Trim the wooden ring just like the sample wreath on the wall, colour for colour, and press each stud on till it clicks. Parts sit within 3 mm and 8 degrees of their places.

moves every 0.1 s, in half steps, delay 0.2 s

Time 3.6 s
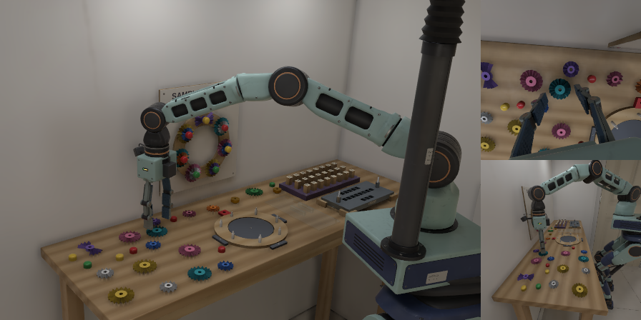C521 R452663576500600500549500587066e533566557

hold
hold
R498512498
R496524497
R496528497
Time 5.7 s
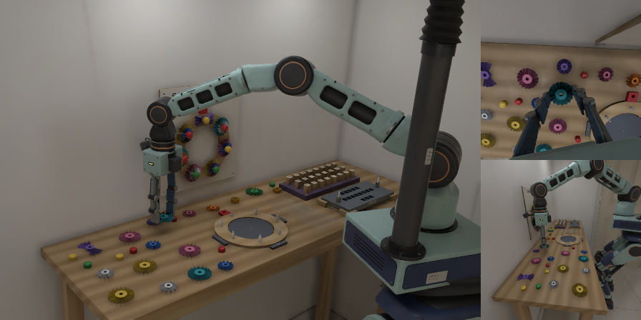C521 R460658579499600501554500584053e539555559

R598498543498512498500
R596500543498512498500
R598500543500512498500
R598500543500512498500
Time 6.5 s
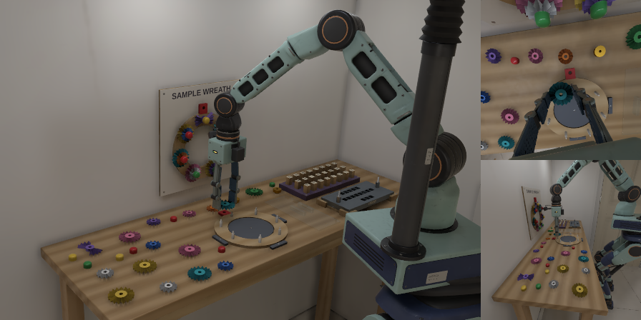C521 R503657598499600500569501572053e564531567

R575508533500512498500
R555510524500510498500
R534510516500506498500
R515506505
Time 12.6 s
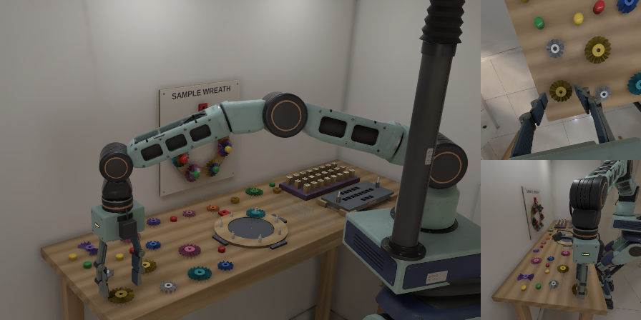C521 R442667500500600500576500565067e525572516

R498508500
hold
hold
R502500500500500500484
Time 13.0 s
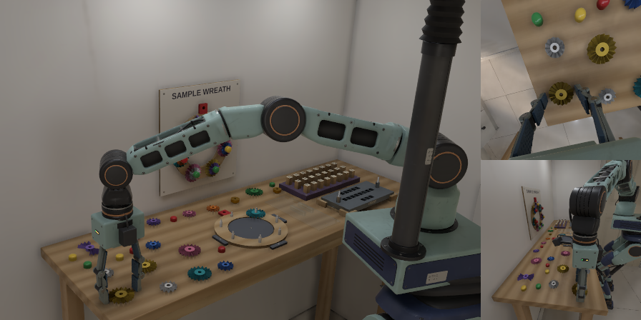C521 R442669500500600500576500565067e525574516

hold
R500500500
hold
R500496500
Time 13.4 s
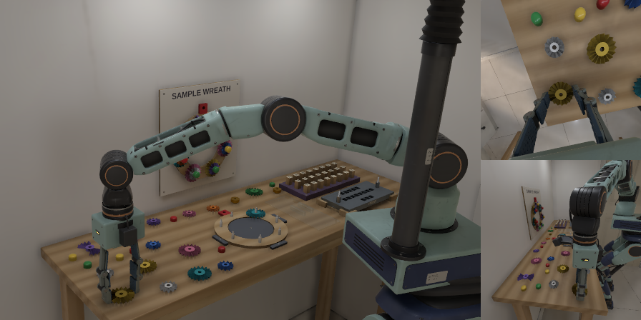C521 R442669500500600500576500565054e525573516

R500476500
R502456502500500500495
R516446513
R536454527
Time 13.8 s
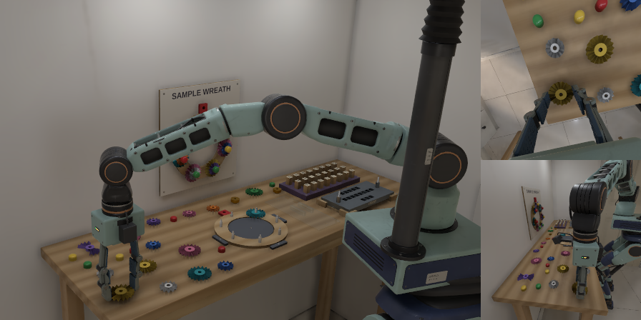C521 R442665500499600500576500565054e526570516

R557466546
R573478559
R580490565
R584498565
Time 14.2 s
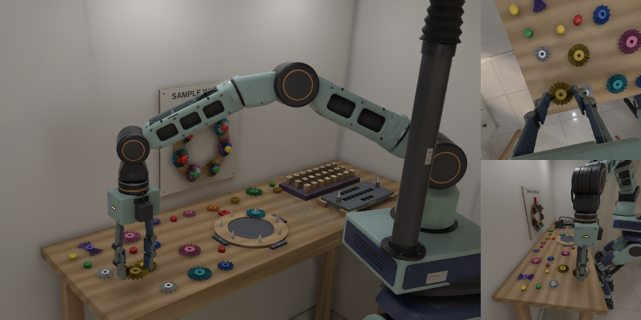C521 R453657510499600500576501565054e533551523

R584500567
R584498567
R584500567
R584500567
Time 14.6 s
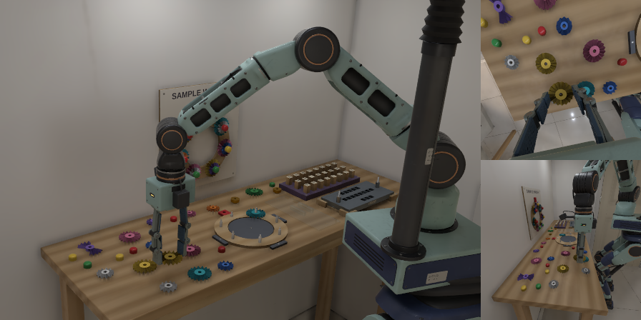C521 R471656524499600500576501565054e544536531

R582500567
R582500567
R582500567
R582500567
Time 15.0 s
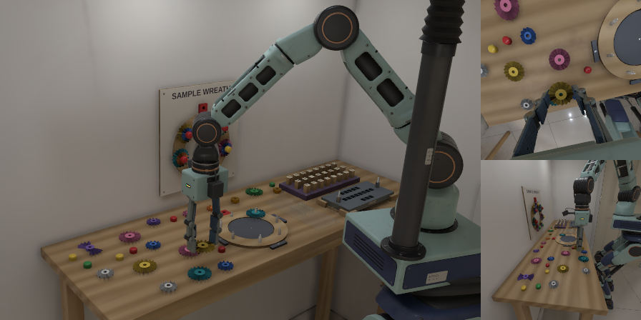C521 R489657539499600500576501565054e555527538

R582500567
R582500567
R582500567
R582500567
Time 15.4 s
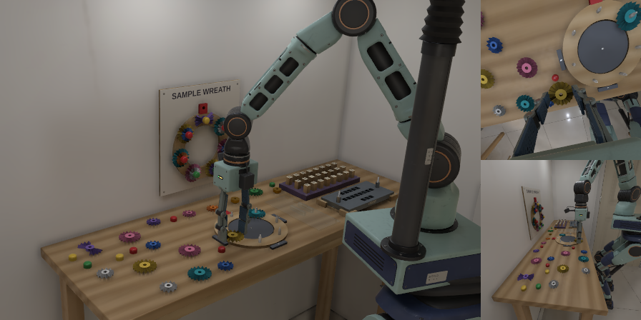C521 R507657553499600500576501565054e565520544

R582500567
R578500564
R575504560
R564508552
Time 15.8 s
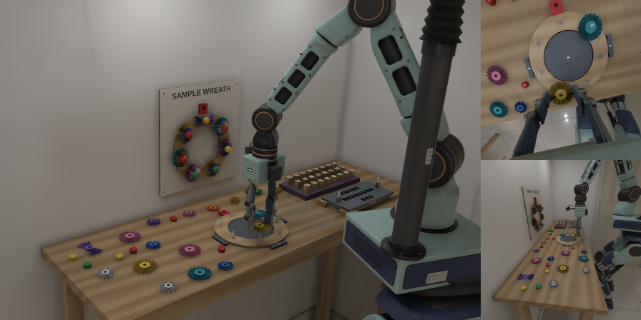C521 R525657568499600500576501565054e575516549

R544512536
R525510523
R512506510
hold
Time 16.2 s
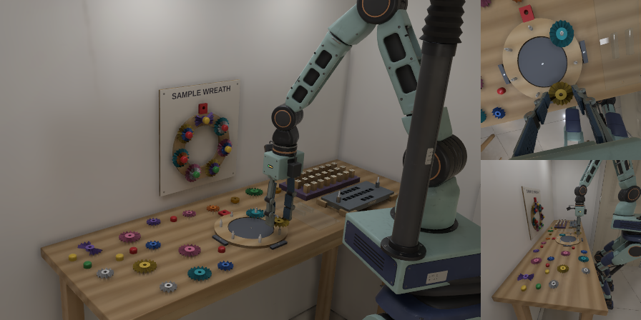C521 R535659576500600500576500565054e579516553

hold
hold
R498506500
R498514500
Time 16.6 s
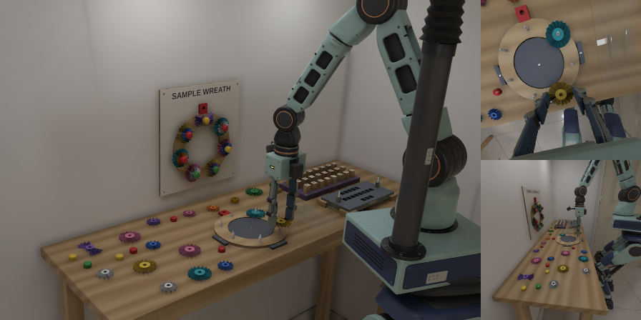C521 R536659577500600500576500565054e579516553

R498522500
R498526500
R500528500
R500528500
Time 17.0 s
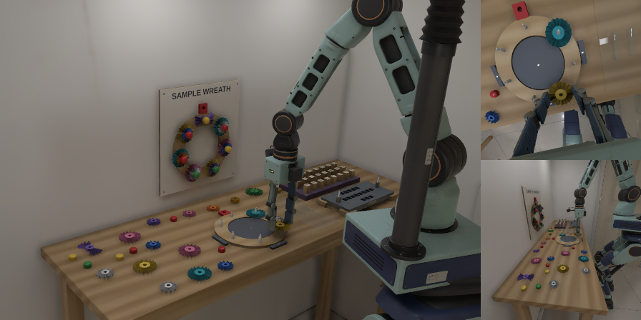C521 R536663577500600500576500565054e576518555

R500518500
R500508500
hold
hold
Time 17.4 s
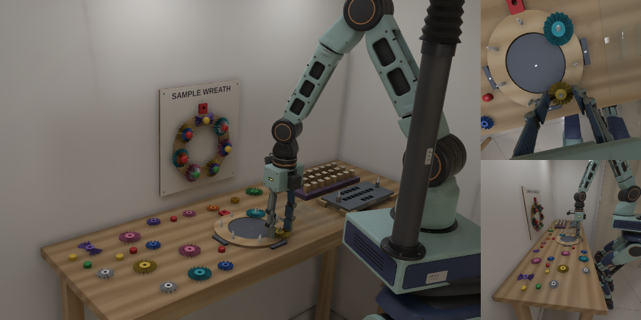C521 R536667577500600500576500565054e573520557

hold
R500500500500500500510
hold
hold
hold
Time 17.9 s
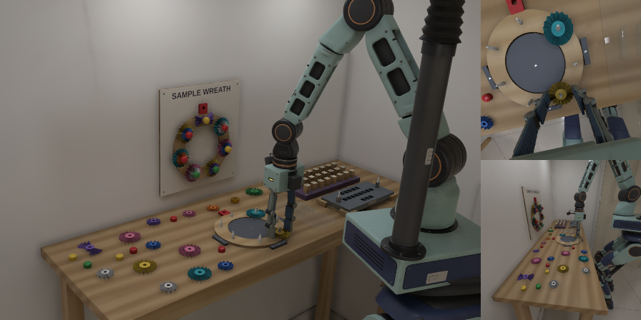C521 R536667577500600500576500565061e573520557

R500490500
R500470500
R489458496e527482486
R470458487
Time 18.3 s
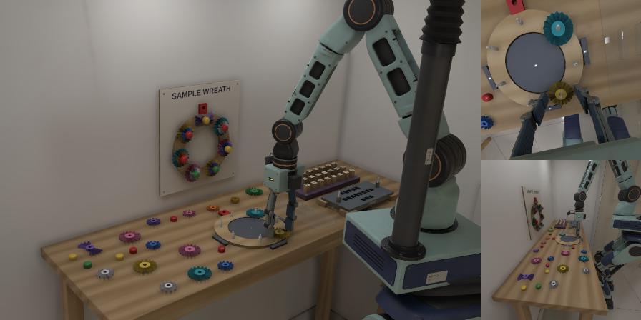C521 R536666577500600500576500565064e575519556

R445468478
R418480468
R405490461500500500503
R402496459
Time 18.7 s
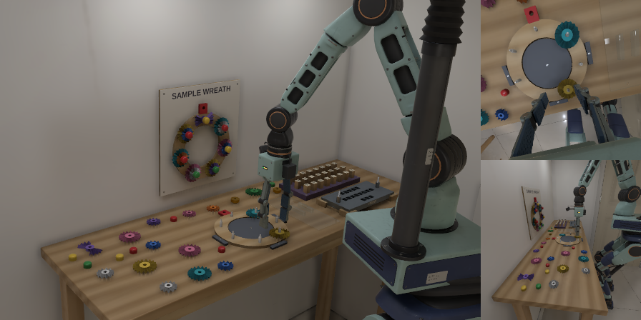C521 R527658573500600500576500565064e574518552

R400498458
R399500460
R401502461
R400502458
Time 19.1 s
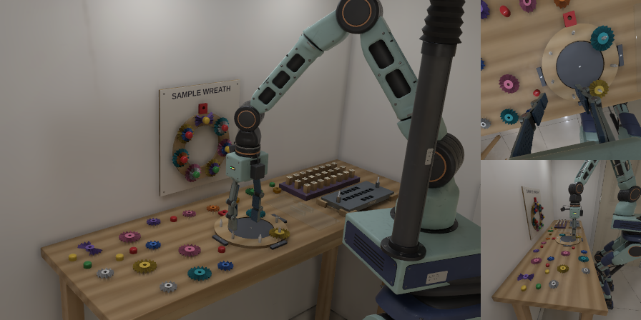C521 R505657564500600500576500565067e562524549

R405508461
R413520465
R435530475
R458528483
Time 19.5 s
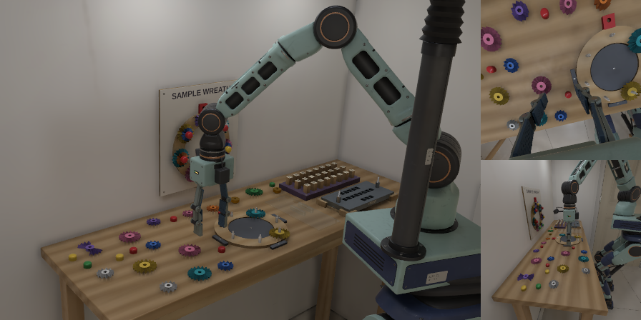C521 R484658555501600500576499565067e550534546

R479520492500500502500
R492508499
hold
hold
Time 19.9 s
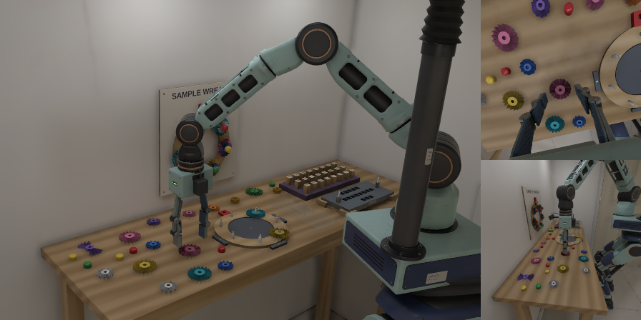C521 R476663552501600500576499565067e544539546

R500500500
R500506500
R500518500
R500526500
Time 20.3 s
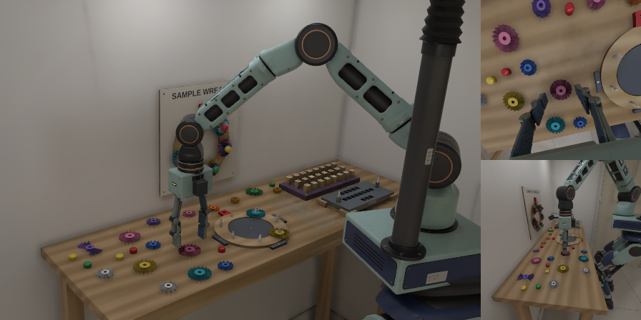C521 R476663552500600500576500565067e545539546

R500528500
R500520500
R500512500
hold
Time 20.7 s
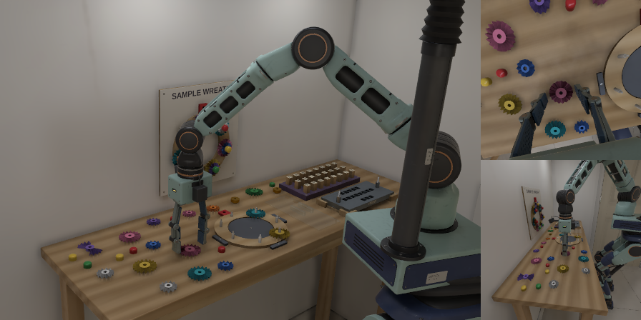C521 R476669552500600500576500565067e542542546

R500502500
R500500500500500500484
hold
hold
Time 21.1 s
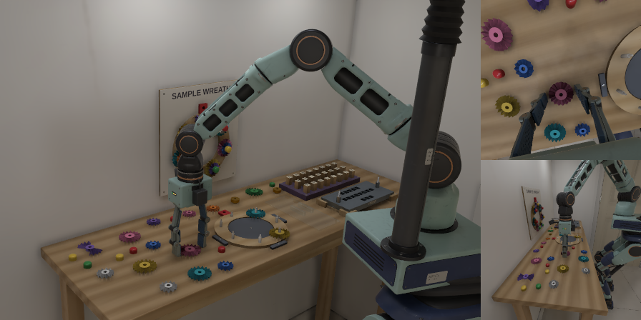C521 R476669552500600500576500565067e542542546

hold
R500496500500500500497
R500478500
R504456501500498500500
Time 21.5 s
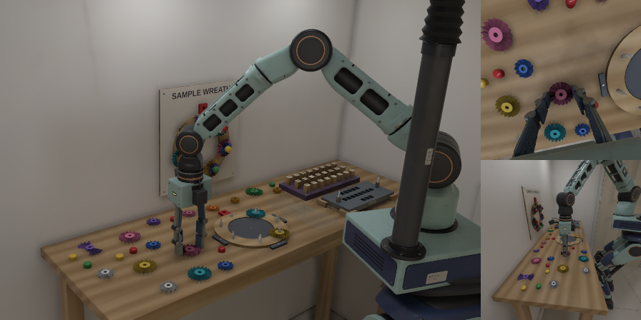C521 R476669552500600500576500565053e542542546

R520448503500488500500
R539454509500478500500
R564466519498472500500
R585478525498470498500
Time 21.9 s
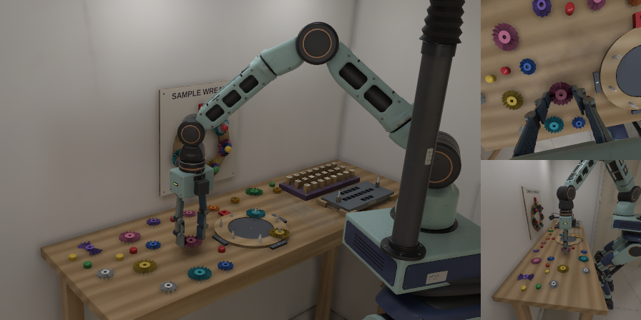C521 R479661553499600500572500570053e549535546

R593492526500472498500
R593498524500472498500
R595500525500470498500
R595500527498470498500
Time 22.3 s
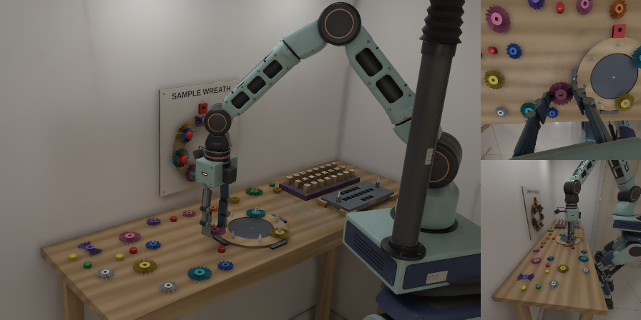C521 R497657558499600500555500583053e561525550

R583504523498472498500
R570510520500472498500
R551512513500476498500
R529508507500484500500
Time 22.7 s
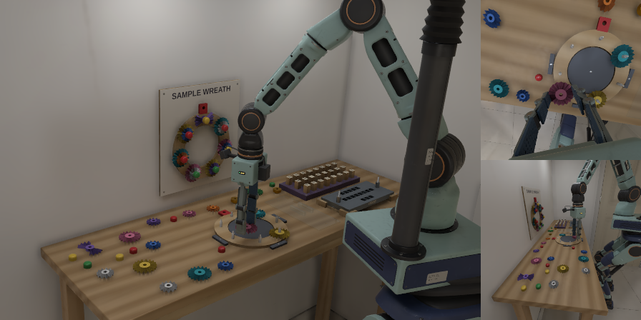C521 R516657563500600500535500594053e572519553

R513504504500492500500
hold
R500500500
hold
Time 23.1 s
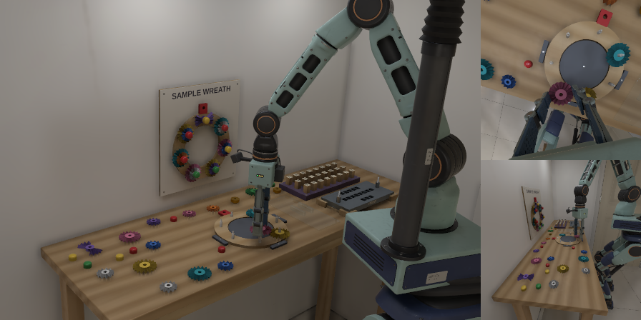C521 R522659565500600500525500597053e574519554

R500502500
R498508500
R498514500
R498522500
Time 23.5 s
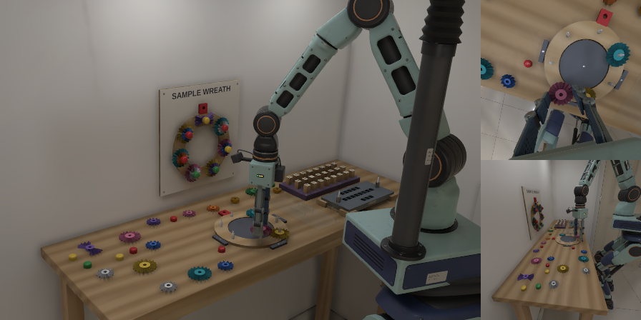C521 R522659564500600500525500597053e573519554

R500526500
R500528500
R500528500
R500518500
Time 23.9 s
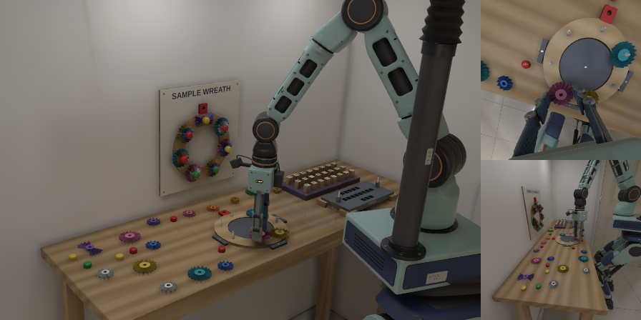C521 R521664564500600500525500597053e569522556

hold
R500500500
hold
hold
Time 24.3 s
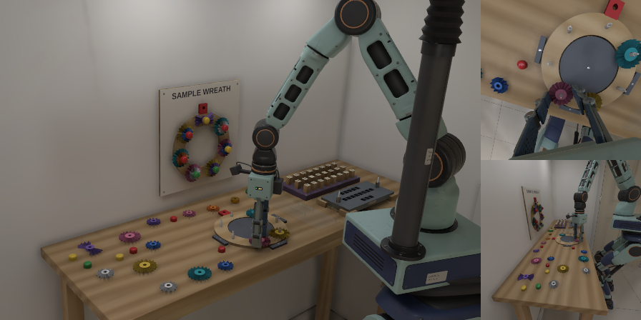C521 R521667564500600500525500597053e568523556

R500500500500500500511
hold
hold
hold
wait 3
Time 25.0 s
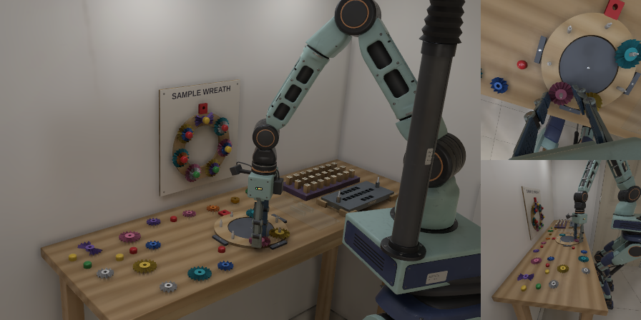C521 R521667564500600500525500597063e568523556

hold
R500490500
R500472500
R493458493500506500500
R478458476500516500500
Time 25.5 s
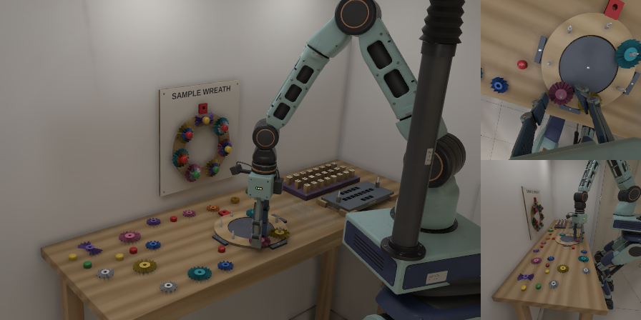C521 R521666564500600500525500597064e570522555

R457468454500526500500
R438478435500530498500
R426488424500530498503
R423496420500530500500
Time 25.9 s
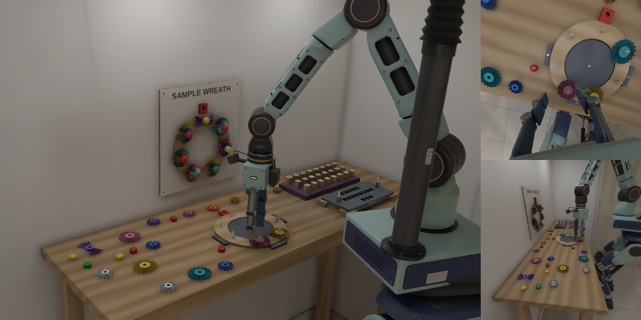C521 R515658558500600500539500592064e569520548

R425502420500528500500
R425502420500528500500
R428508425500530502500
R437520432500530502500
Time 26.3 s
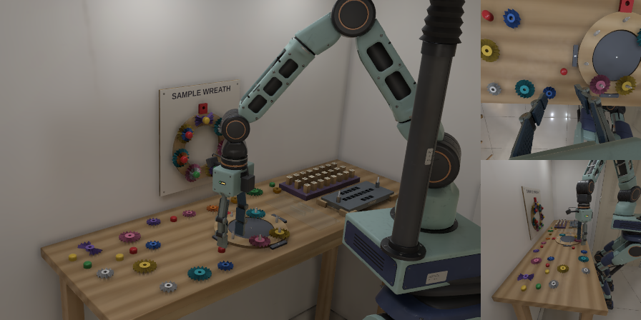C521 R498657540501600500558499581067e557525539

R450528449500526502500
R465530466500520502500
R483522483500512502500
R493510493
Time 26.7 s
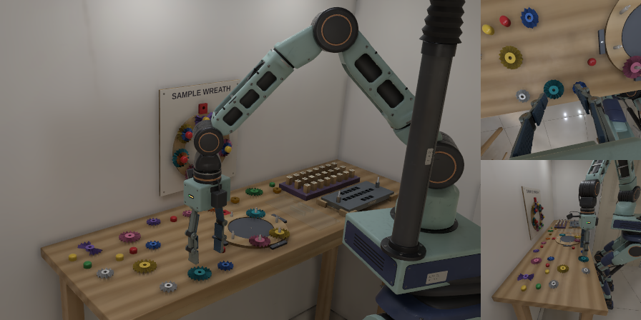C521 R485661527501600500574499568067e548532532

hold
hold
hold
hold
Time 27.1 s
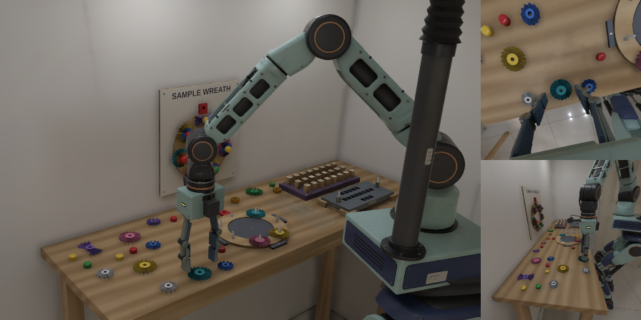C521 R484663525500600500576500565067e547533532

R500510500
R500522500
R500528500
R500526500
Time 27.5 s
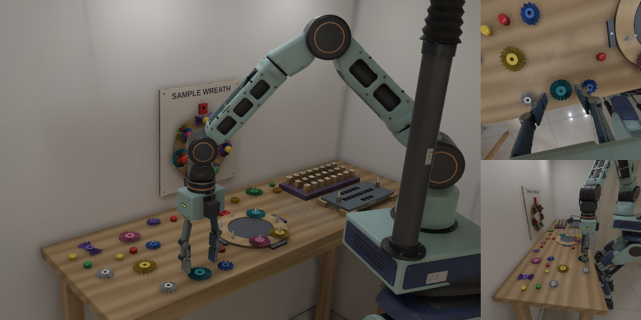C521 R484666525500600500576500565067e546534532

R500516500
R500508500
hold
hold
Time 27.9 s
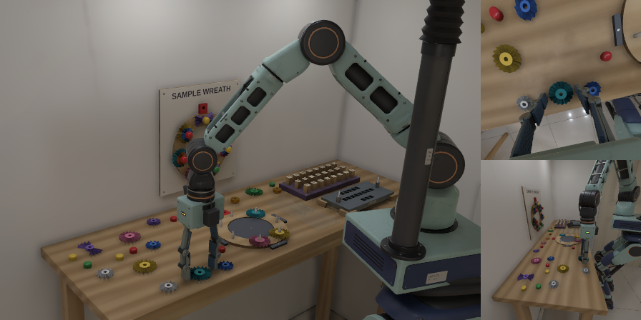C521 R484669525500600500576500565067e544536532

R500500500500500500484
hold
hold
hold
